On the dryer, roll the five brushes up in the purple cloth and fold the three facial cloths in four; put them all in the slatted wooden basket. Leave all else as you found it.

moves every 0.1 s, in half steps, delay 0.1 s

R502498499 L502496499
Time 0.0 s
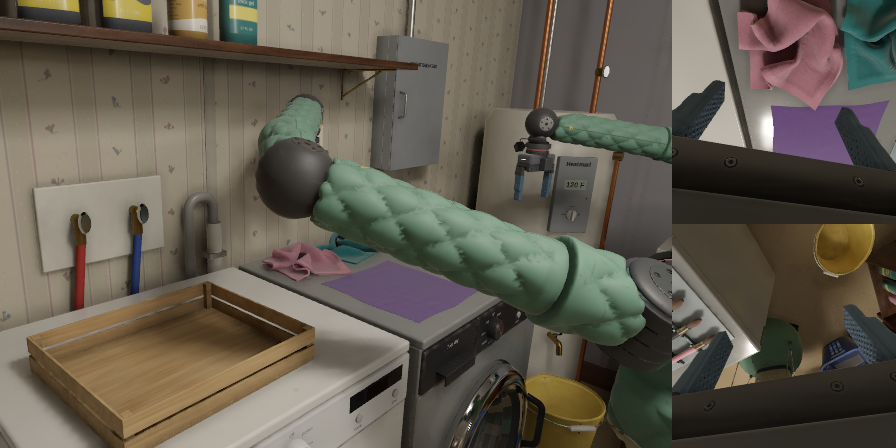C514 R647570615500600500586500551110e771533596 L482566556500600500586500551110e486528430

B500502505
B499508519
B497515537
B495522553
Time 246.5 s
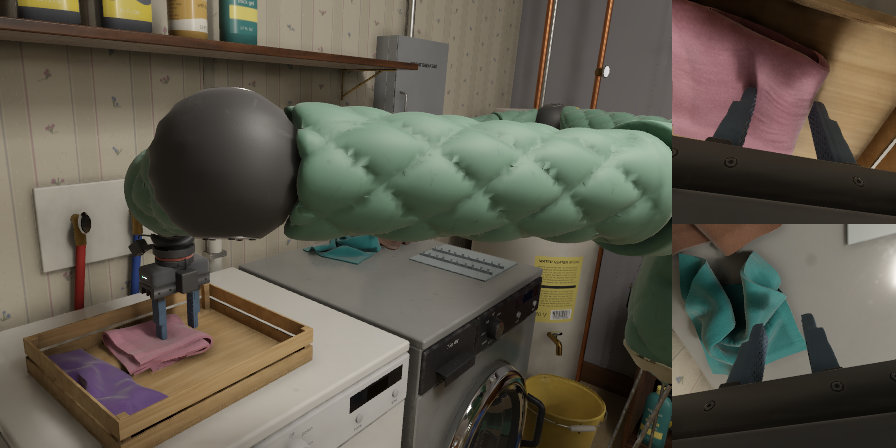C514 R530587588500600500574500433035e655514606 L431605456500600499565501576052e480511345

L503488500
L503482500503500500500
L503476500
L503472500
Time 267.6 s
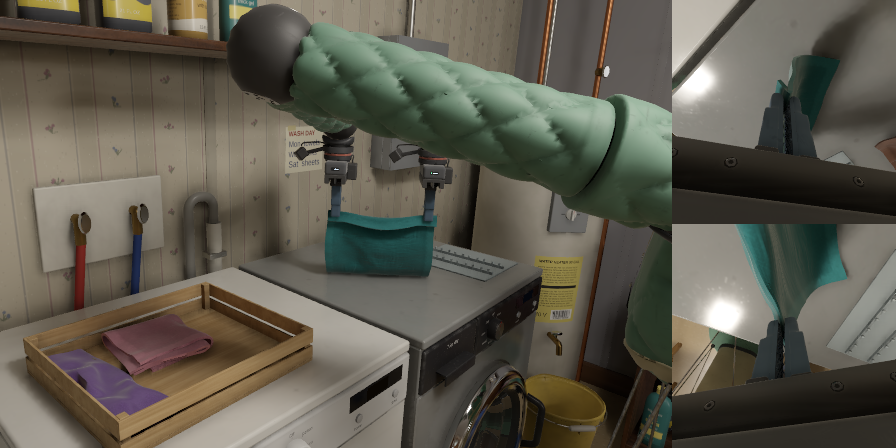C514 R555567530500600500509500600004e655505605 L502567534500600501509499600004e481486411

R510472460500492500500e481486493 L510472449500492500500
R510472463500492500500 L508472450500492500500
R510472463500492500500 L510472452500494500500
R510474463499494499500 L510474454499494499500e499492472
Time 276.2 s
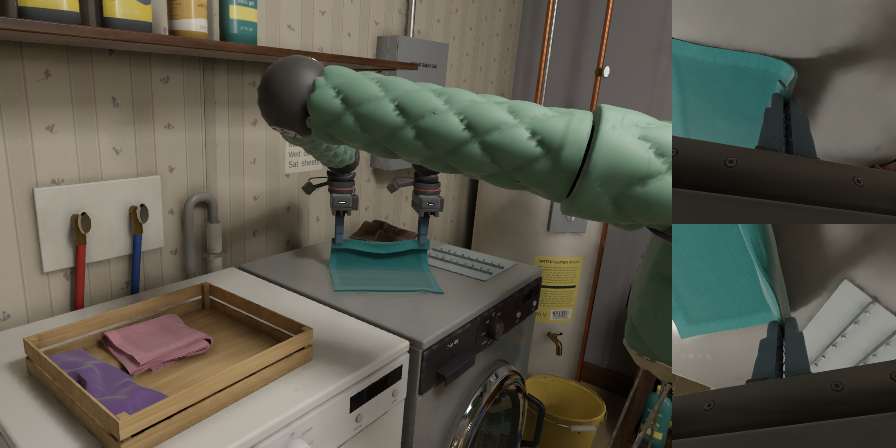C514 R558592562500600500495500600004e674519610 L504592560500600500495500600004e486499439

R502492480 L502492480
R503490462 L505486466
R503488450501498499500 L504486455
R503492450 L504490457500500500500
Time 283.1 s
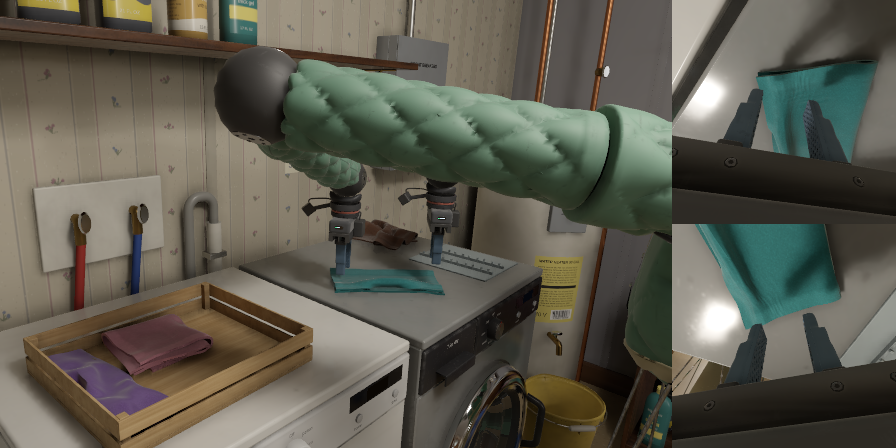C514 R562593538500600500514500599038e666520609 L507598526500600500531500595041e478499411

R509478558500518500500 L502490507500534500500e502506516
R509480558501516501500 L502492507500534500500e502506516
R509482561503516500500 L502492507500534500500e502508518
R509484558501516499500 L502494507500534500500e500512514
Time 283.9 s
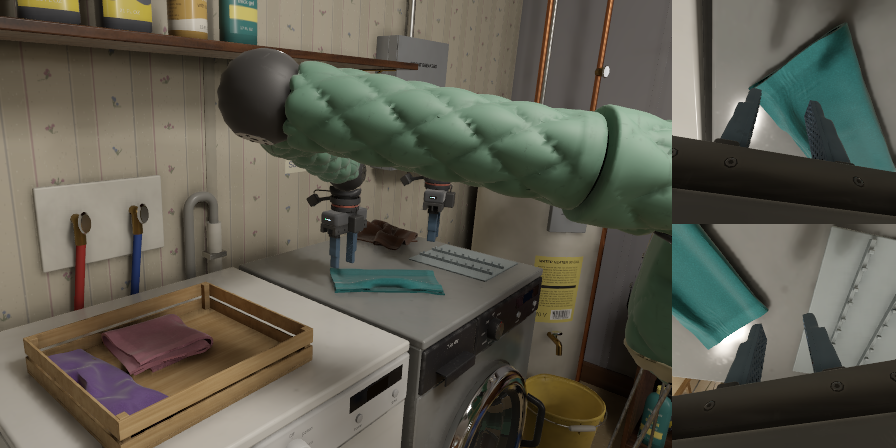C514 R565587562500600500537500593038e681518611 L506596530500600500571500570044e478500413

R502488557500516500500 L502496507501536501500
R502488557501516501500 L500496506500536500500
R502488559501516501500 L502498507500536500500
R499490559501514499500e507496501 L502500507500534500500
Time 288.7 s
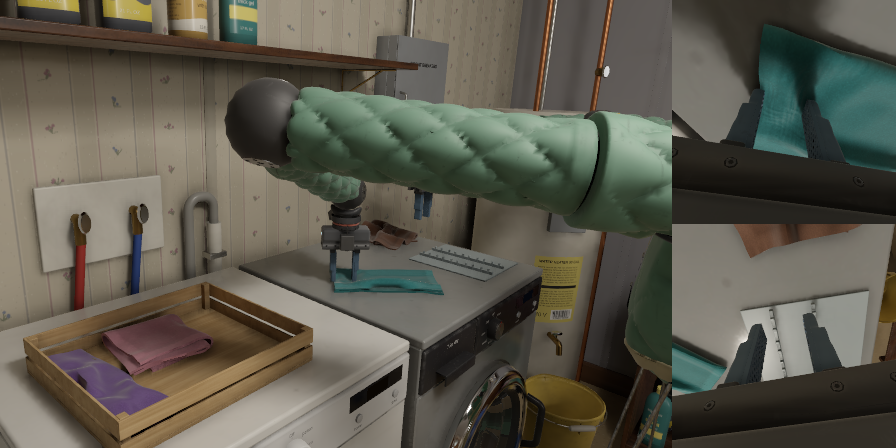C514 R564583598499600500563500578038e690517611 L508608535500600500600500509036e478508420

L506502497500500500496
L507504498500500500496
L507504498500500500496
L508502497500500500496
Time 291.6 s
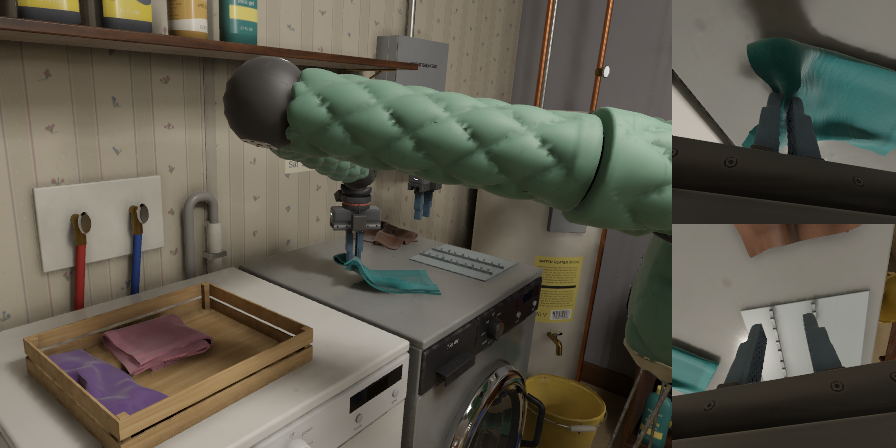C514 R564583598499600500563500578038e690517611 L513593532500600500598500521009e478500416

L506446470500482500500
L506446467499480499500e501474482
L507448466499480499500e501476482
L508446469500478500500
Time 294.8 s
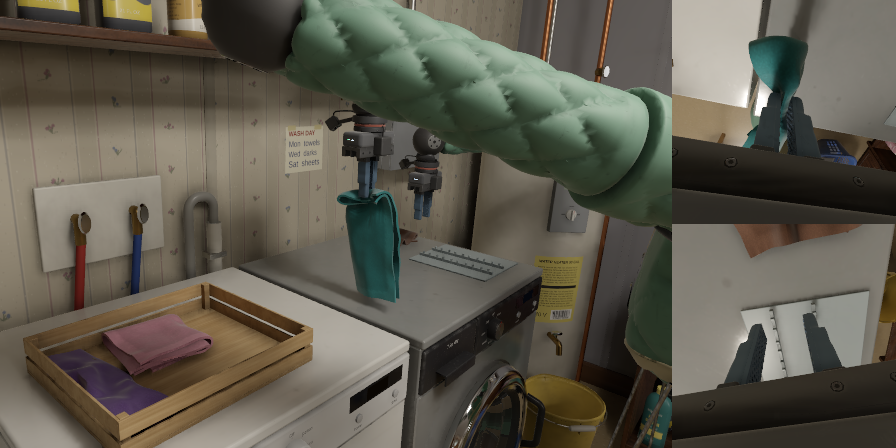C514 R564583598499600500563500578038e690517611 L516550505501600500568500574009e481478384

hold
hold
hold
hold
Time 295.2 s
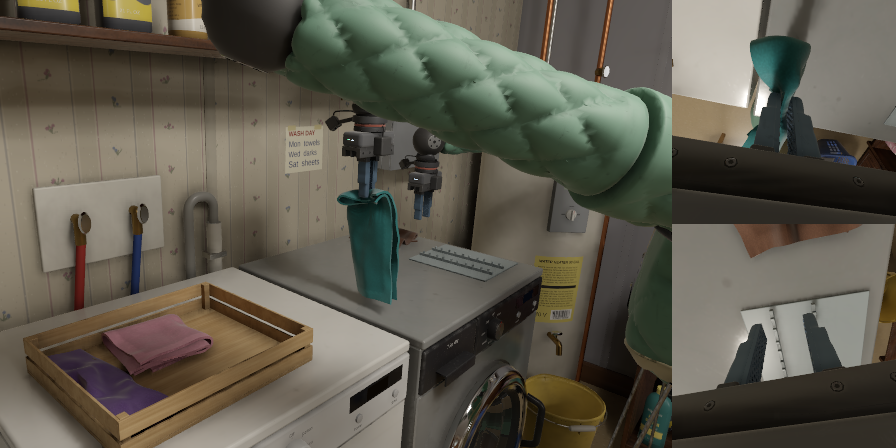C514 R564583598499600500563500578038e690517611 L516550505501600500568500574009e481478384

hold
hold
hold
hold
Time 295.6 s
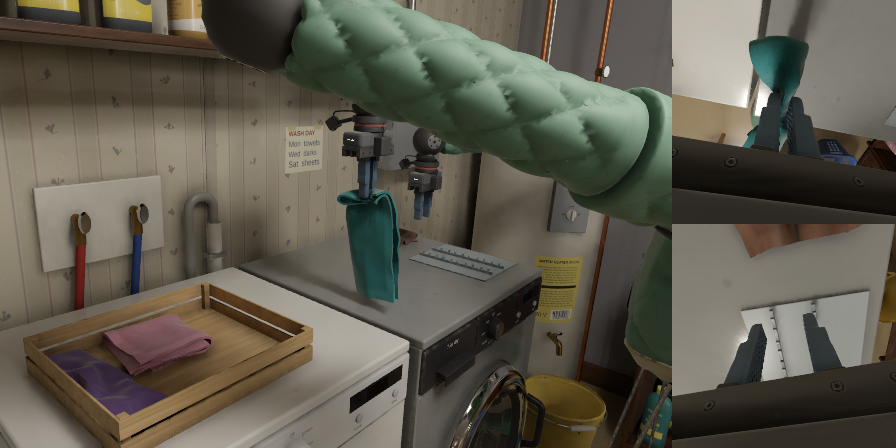C514 R564583598499600500563500578038e690517611 L516550505501600500568500574009e481478384

hold
hold
hold
L512502508
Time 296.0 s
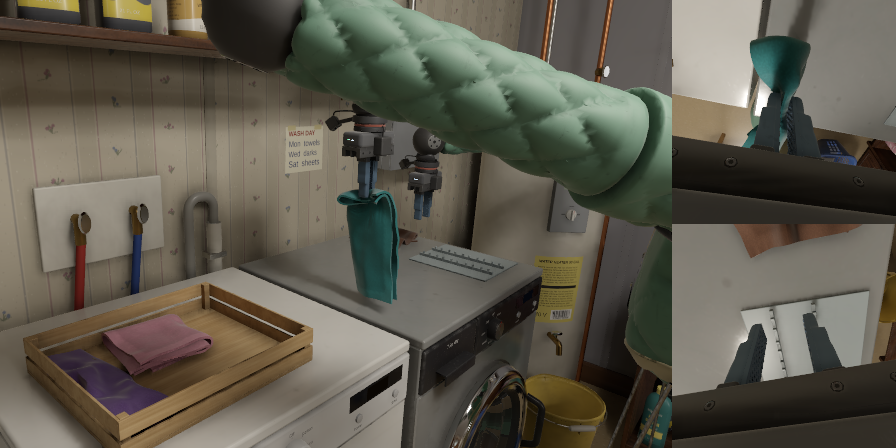C514 R564583598499600500563500578038e690517611 L516550505501600500568500574009e481478384

L520506519500498500500
L525510526
L525512526
L525516523
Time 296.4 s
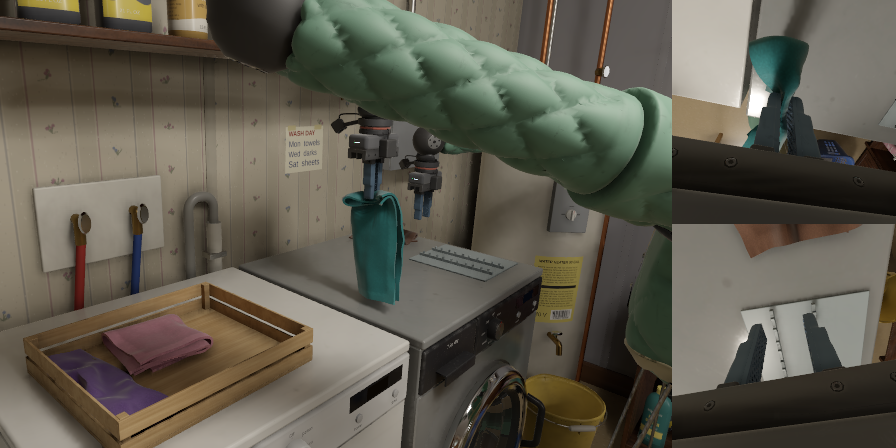C514 R564584598499600500563500578038e690517611 L521552510501600500567500574009e481478391

L525520521e501504545
L522522518501500501500
L522524521
L522526521
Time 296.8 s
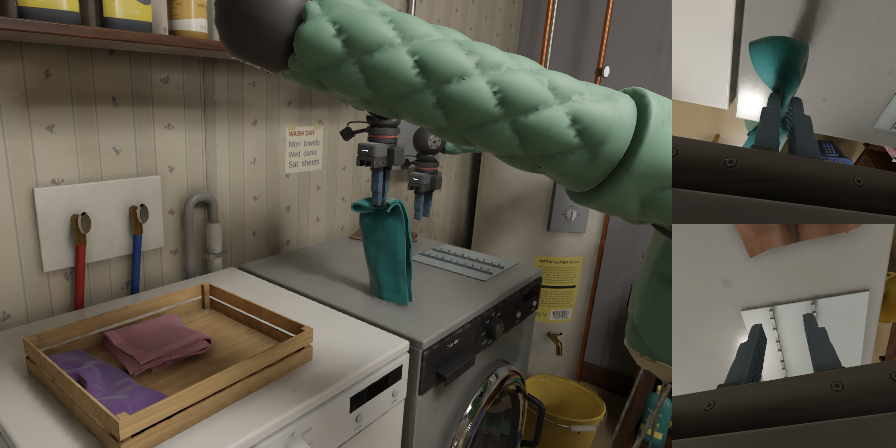C514 R564583598499600500563500578038e690517611 L525557515500600500567500574009e481478398

L522528521500498500500
L520528519
L522528521
L522528521
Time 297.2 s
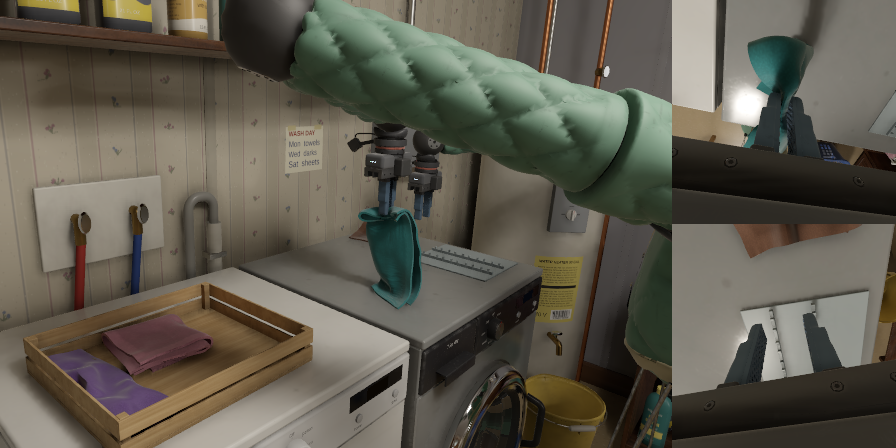C514 R564584598499600500563500578038e690517611 L529563519500600500567500574009e481480406

L523530522
L523530522e504516548
L525530523e506514549
L525530523
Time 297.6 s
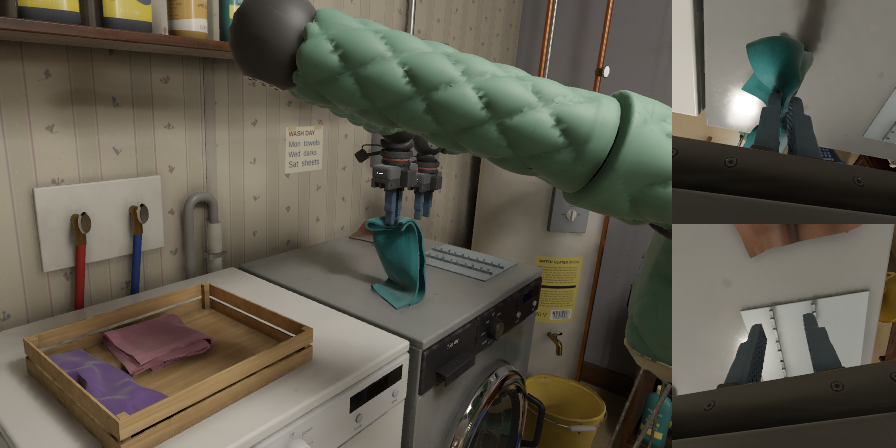C514 R564583598499600500563500578038e690517611 L534570525500600500567500574009e482482414

L525530523
L525530523
L525530523
L523528525
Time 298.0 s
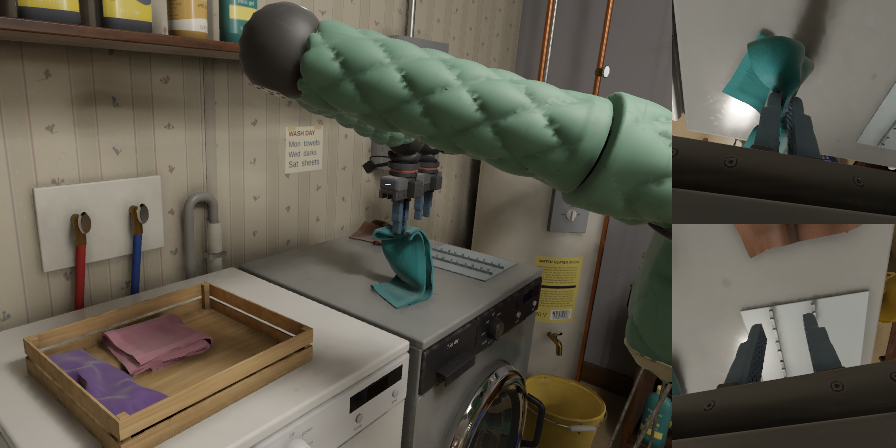C514 R564584598499600500563500578038e690517611 L539577530500600500567500574009e483485422

L525528523
L525526523e511520549
L525524523e511518546
L526522525e513520548
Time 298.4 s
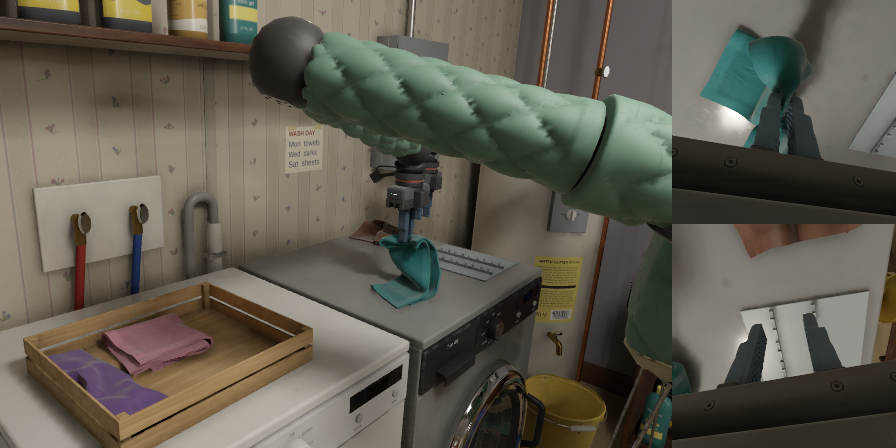C514 R564584598499600500563500578038e690517611 L544583536500600500567500574009e485488431

L525522523
L525524523
L522522523
L525520523
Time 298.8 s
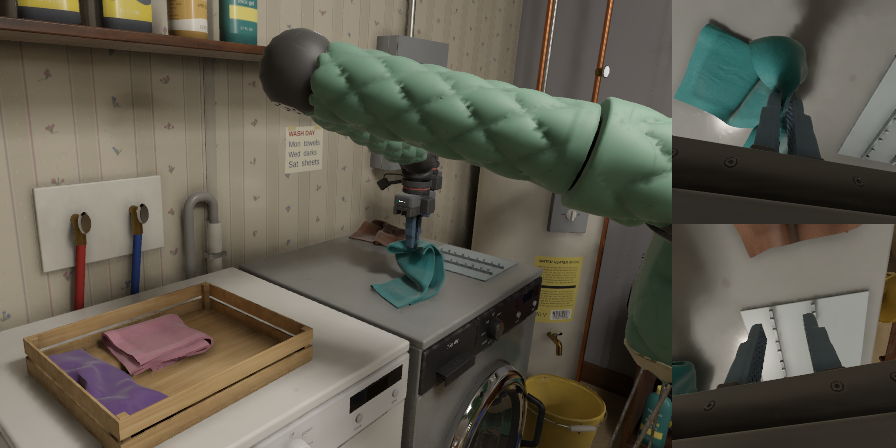C514 R564583598499600500563500578038e690517611 L549588541500600500567500574009e488491439

L523518522
L517510514
hold
hold
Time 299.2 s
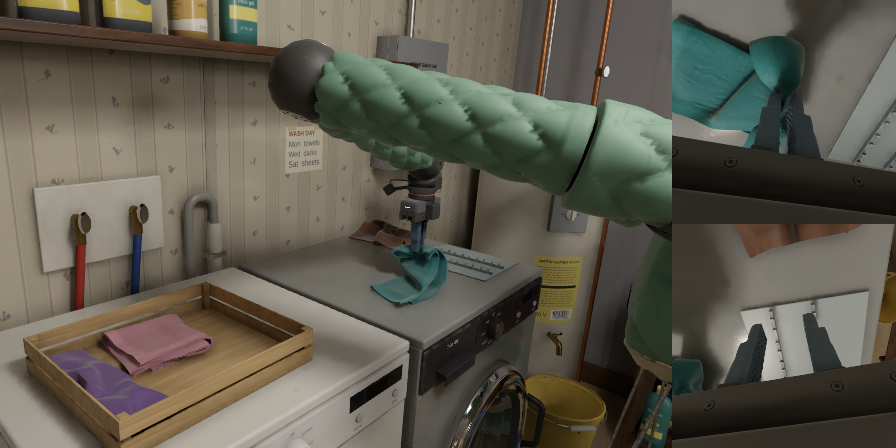C514 R564584598499600500563500578038e690517611 L553591545500600500567500574009e489493443

hold
hold
hold
L510504504501500499500
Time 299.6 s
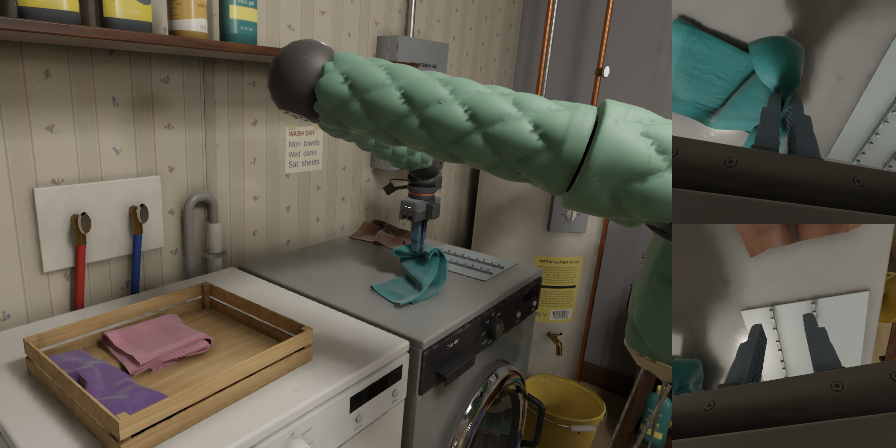C514 R564583598499600500563500578038e690517611 L552591545500600500567500574009e489493443

L517510508504500496500e505518518
L523514511507500496500
L521514509507500496500
L521514509504500496500
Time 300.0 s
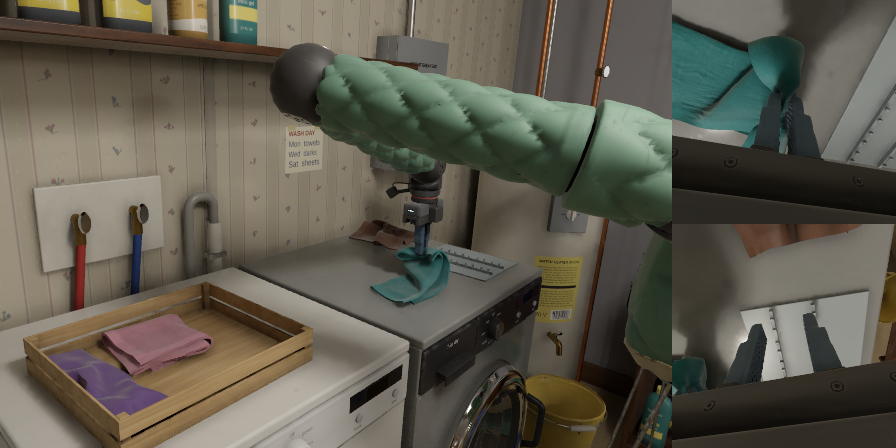C514 R564584598499600500563500578038e690517611 L556594547503600503567496574009e490495445

L520514511504500496500
L520512511507500496500
L520512508507500496500
L520512508505498494500
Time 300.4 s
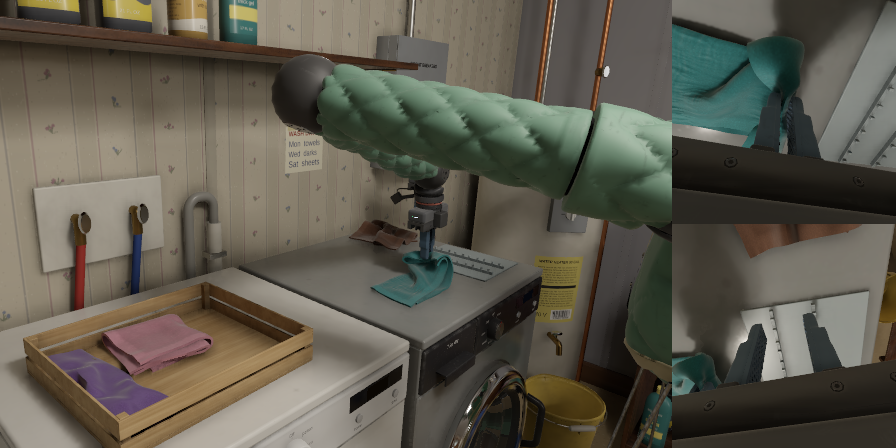C514 R564584598499600500563500578038e690517611 L560597550506600507567491573009e490499447

L520512511505498494500
L520512511507500496500
L519512509506500497500
L513506504503500497500
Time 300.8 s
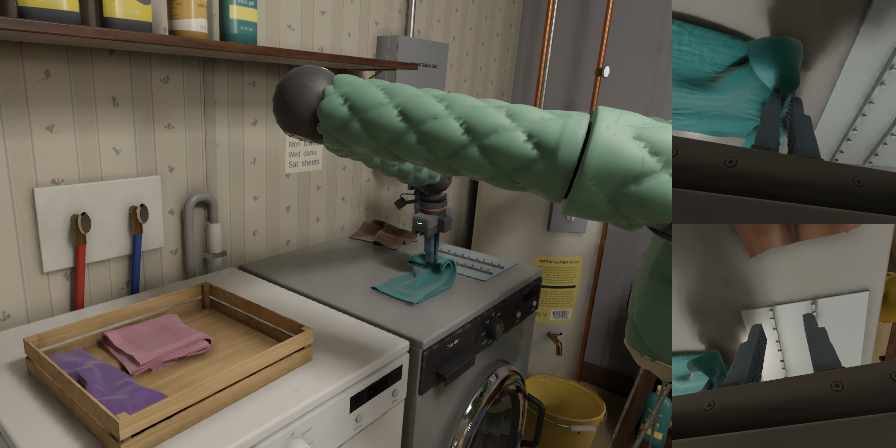C514 R564583598499600500563500578038e690517611 L564600552509599510567487573008e491503449

hold
L500496497501500499500
L500498497
L500496497
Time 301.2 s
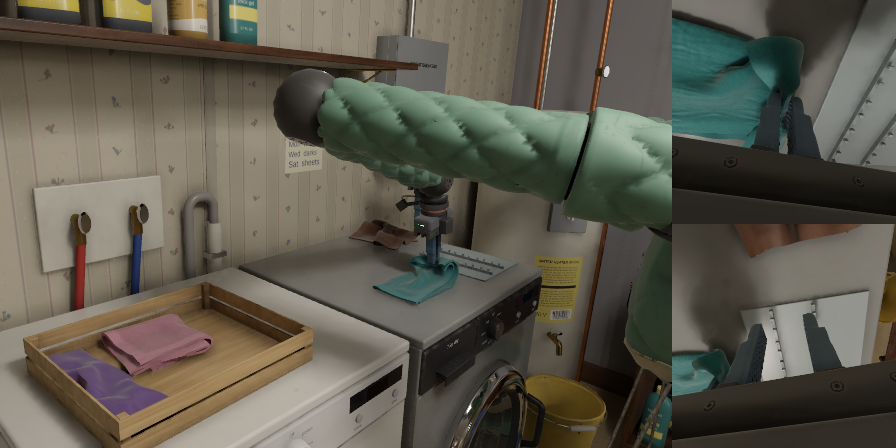C514 R564583598499600500563500578038e690517611 L565601553509599510566486573008e490503449

L495486490499500501500e501494501
L490474482497500503500
L485468475496500504500
L485470472495500506500
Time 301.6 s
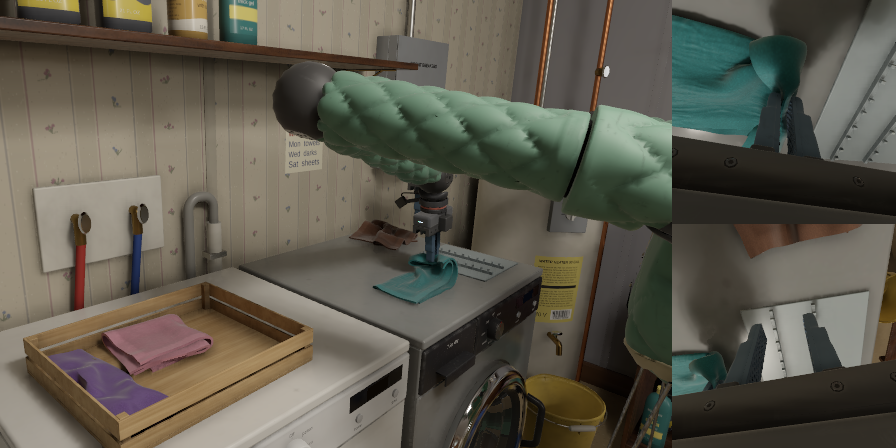C514 R564584598499600500563500578038e690517611 L563597550507599509567489574008e490499448

L482476469495500506500
L481480468495500506500
L475482465493500507497
L473484464490500507500e498484490
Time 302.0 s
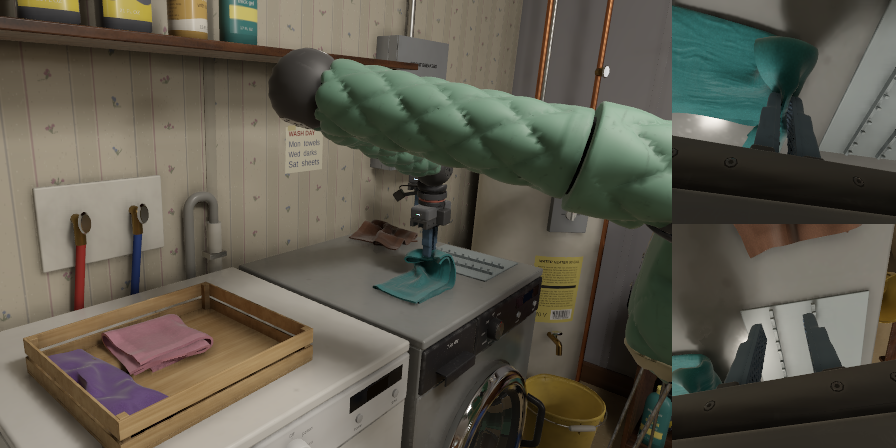C514 R564583598499600500563500578038e690517611 L559593544503600504567495574008e489495444

L472486460490500507500
L470488456490500507500
L470492456492500509500
L471494461492500509500
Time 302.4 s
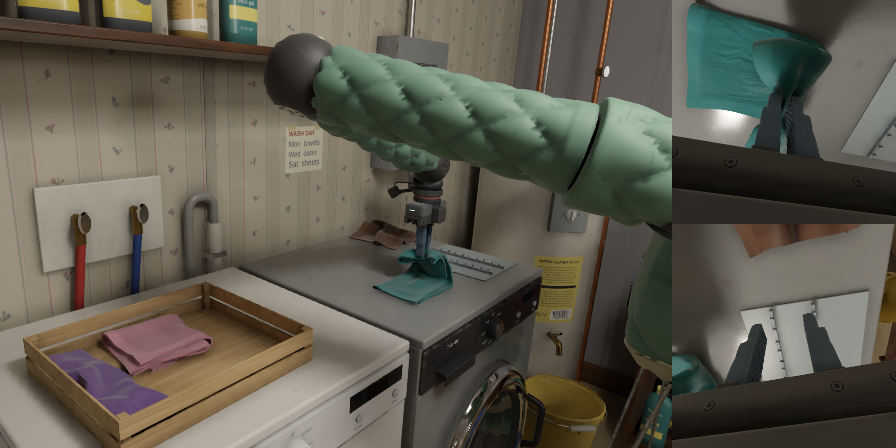C514 R564583598499600500563500578038e690517611 L553591536498600498567503574007e488491439

L476498467492500509500
L479504472492500506500e503496503
L482512475492500506500e502498504
L482516478493500507500e499508504
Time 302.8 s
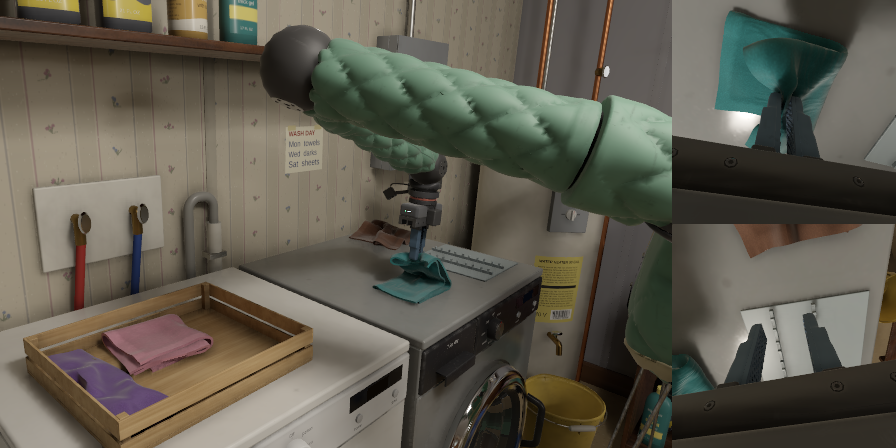C514 R564584598499600500563500578038e690517611 L548592530493600493567510574007e487489437

L484520479495500506500e497516506
L485520481
L487520482497500503500
L487520482
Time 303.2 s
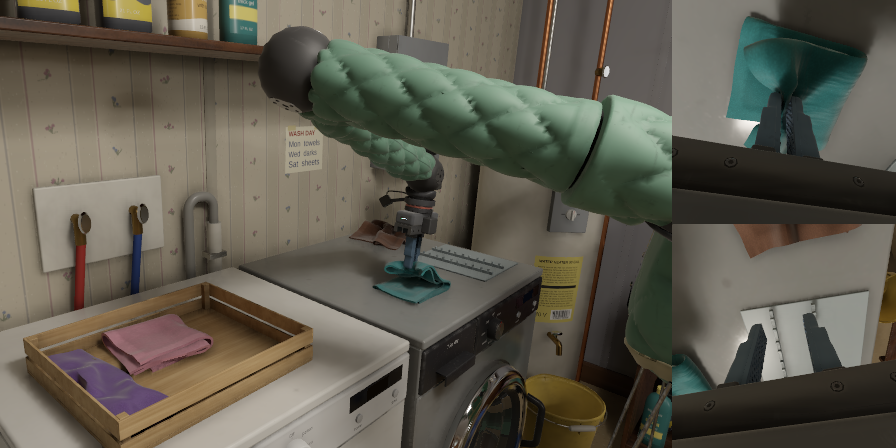C514 R564584598499600500563500578038e690517611 L545597527491599490567513573007e487490436

L490518485
L493518487500500500500
L495518490501500499500
L496518493503500497500
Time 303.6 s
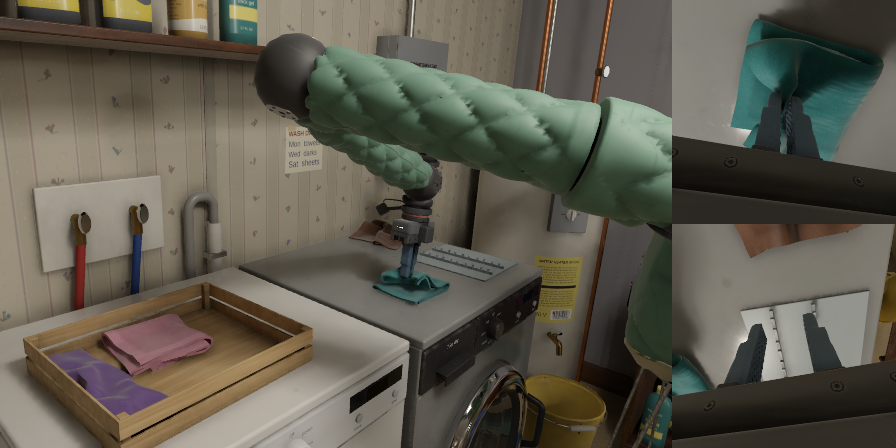C514 R564583598499600500563500578038e690517611 L543601525491599490567513573007e485493434

L497516494507500496500
L498514496510500493500
hold
hold
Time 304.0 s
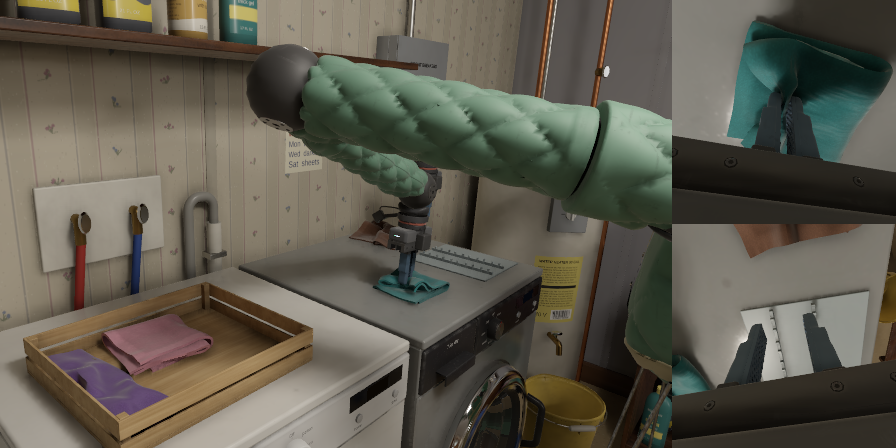C514 R564583598499600500563500578038e690517611 L543605524495600495567507574007e483497430

hold
hold
hold
L500500497
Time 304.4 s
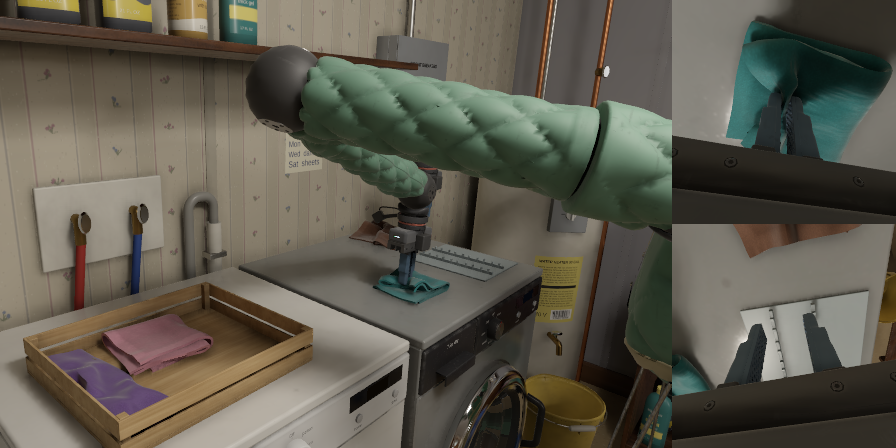C514 R564584598499600500563500578038e690517611 L543605524495600495567507574007e483497430

L500500497501500499500
L500500497
hold
hold
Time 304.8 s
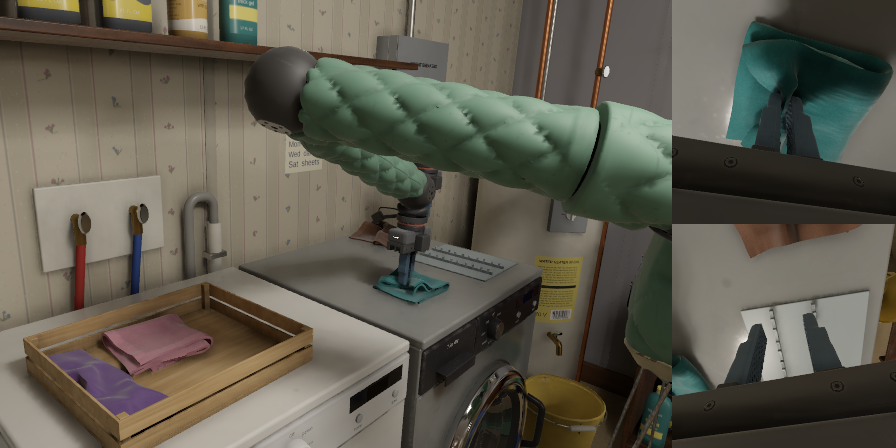C514 R564583598499600500563500578038e690517611 L543605524495600496567507574007e483497430

L500500494501500499503
L497500492503498497512
L495500490
L497498492503500497508e497508494
L497498492503500497500e497506494
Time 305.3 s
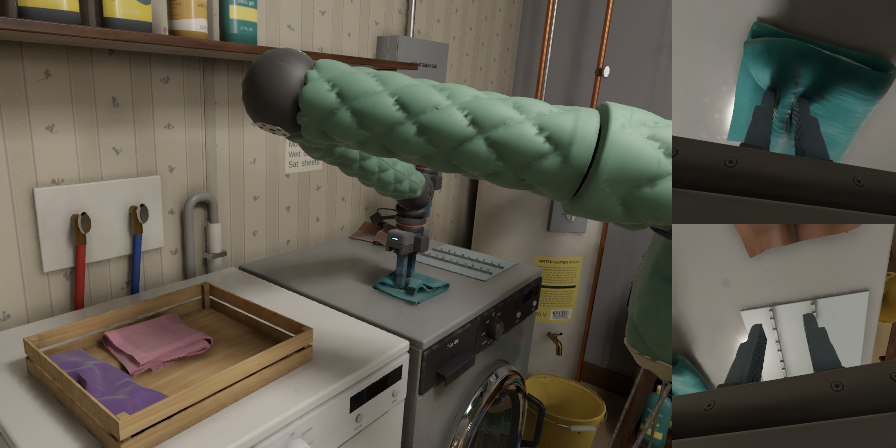C514 R564583598499600500563500578038e690517611 L542605523497600497567505574027e482498427

L495498490503500497506
L495500490
L495500490501500499509
L495498490501500499500
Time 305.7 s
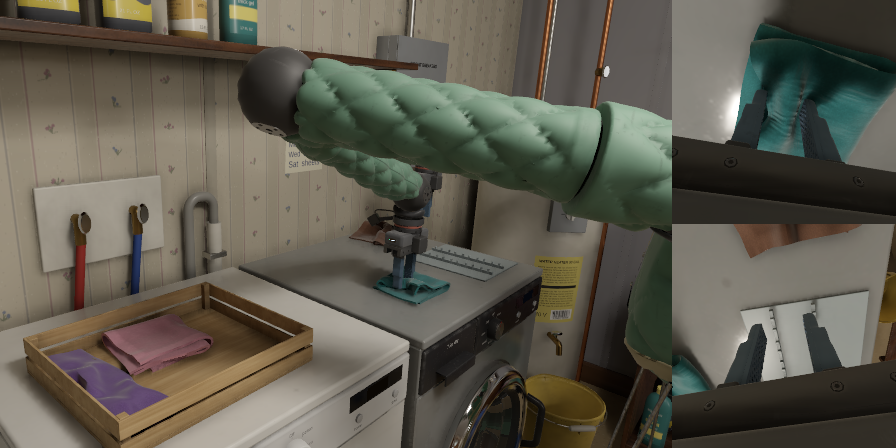C514 R564583598499600500563500578038e690517611 L541605522498600498567502574042e481498425

L495498490503500497505
L495498490
L495498490
L497496492
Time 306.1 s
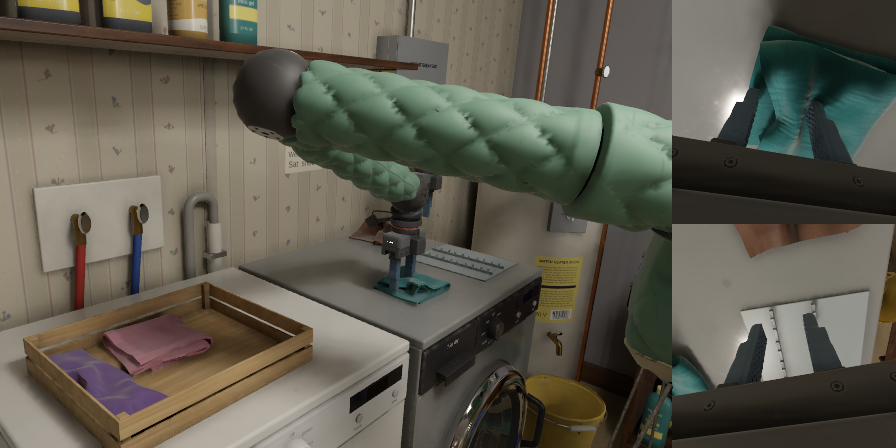C514 R564583598499600500563500578038e690517611 L540605521500600499567500574048e480499422

L500494494
hold
L500496497
hold
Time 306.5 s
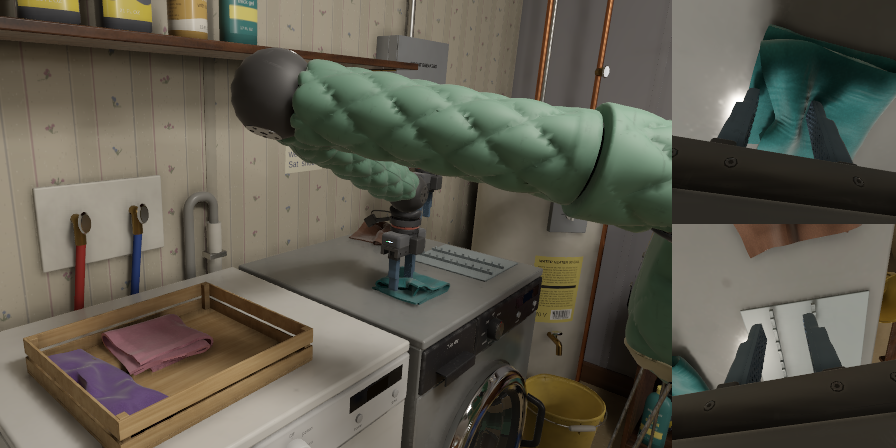C514 R564584598499600500563500578038e690517611 L540605520500600499567501574048e480498421

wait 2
L501486499
L501476499503500500500
L501472499
L503476500
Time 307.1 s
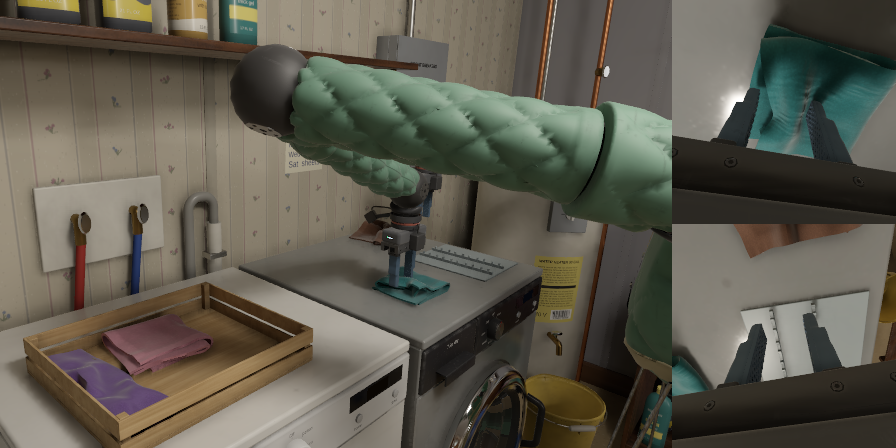C514 R564584598499600500563500578038e690517611 L540602520500600500567500574048e480497420

L506476505
L512478511
L517482516e511496532
L522484521e511496535
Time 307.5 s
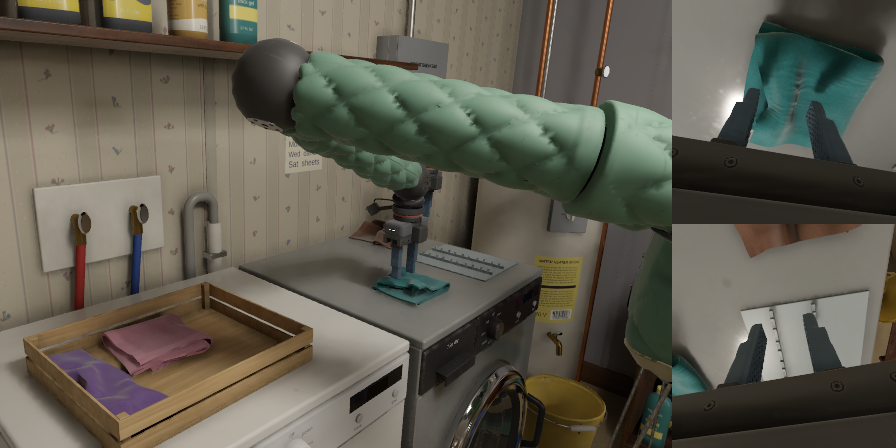C514 R564584598499600500563500578038e690517611 L542598523500600500567500574048e481495422

L525486523e512500539
L526490525e513506542
L526496525
L523502525
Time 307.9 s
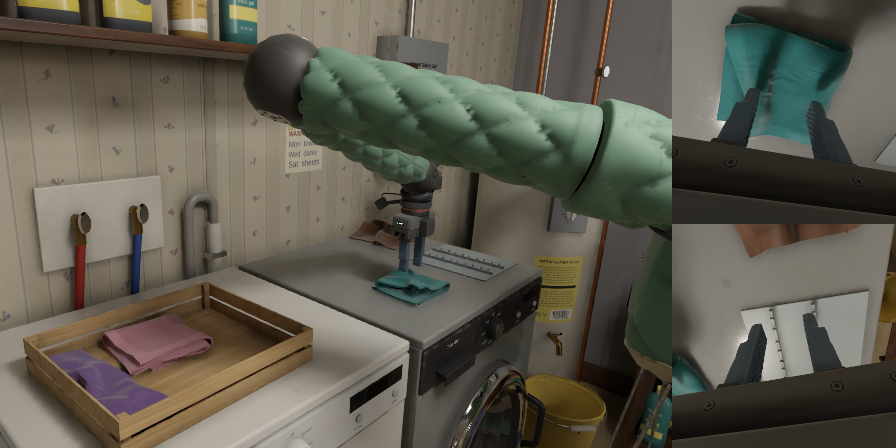C514 R564583598499600500563500578038e690517611 L547596528500600500567500574048e484493429

L525508523
L523512522
L517508514
hold
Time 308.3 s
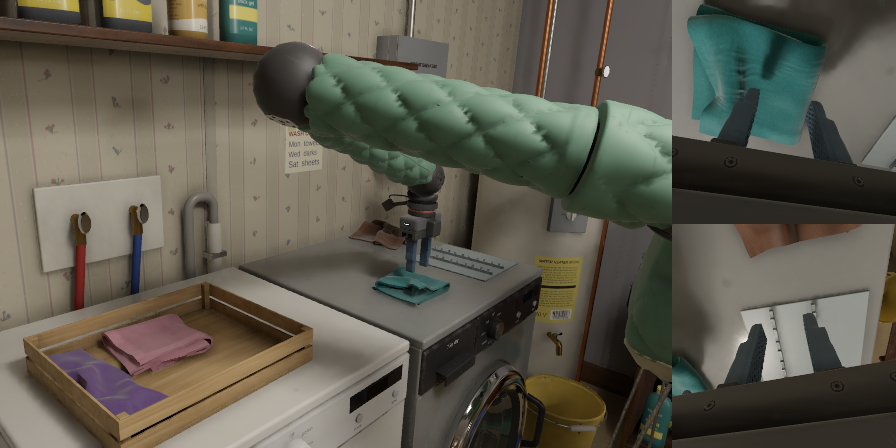C514 R564584598499600500563500578038e690517611 L552599533500600500567500574048e486495436

hold
hold
hold
hold
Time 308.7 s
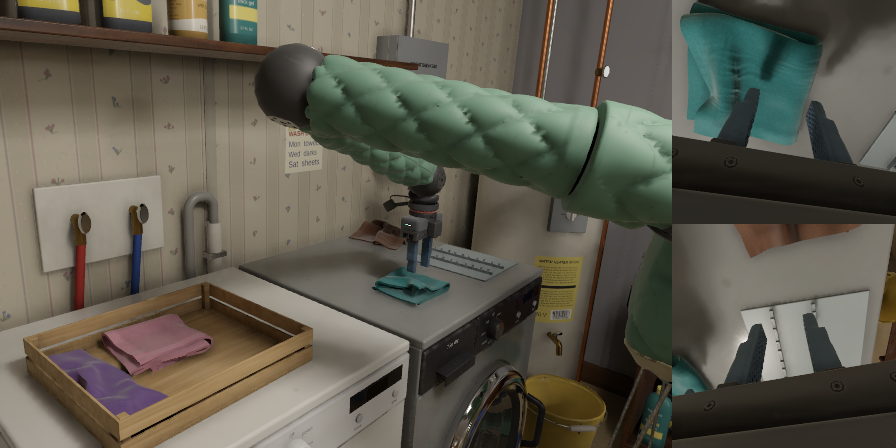C514 R564583598499600500563500578038e690517611 L552598533500600500567500574048e485495436

L500496500
hold
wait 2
L500510494
L501524493
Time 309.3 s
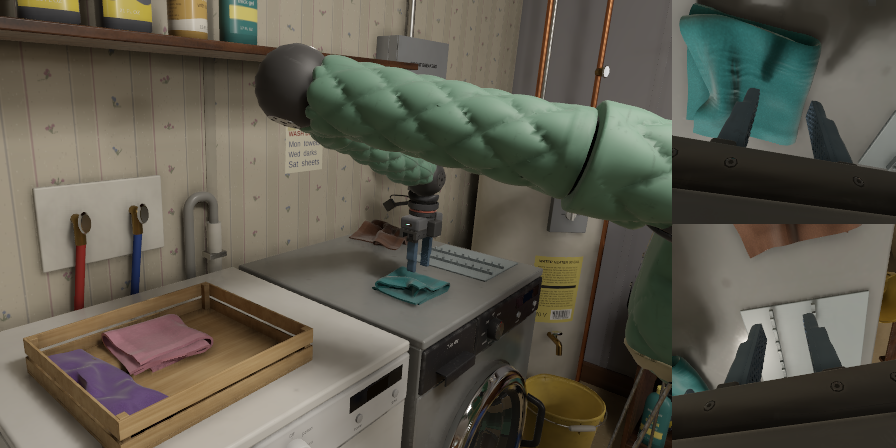C514 R564583598499600500563500578038e690517611 L552598533500600500567500574048e485496436

L501530493e502526516
L503528494499502499500e503522517
L501516496
L501506496500500500500
